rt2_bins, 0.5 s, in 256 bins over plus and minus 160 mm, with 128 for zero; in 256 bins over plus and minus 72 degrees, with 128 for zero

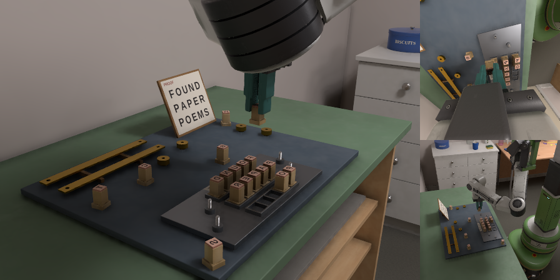R 623 -21 147, 1 0 -100, -99 17 -1, 16. Base. Camera 335 718 385, 43 -83 -36, -89 -46 0

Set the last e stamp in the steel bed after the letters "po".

0 79 195 100 128 128 131 255 128 128 128
